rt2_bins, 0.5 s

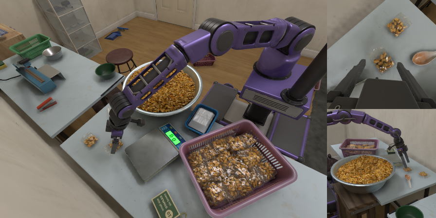R 435 656 769, 30 27 -91, 66 -75 -1, 80. Camera 55 752 1356, 41 -47 -78, -81 -58 -7

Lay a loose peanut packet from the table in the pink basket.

0 130 128 124 128 128 128 0
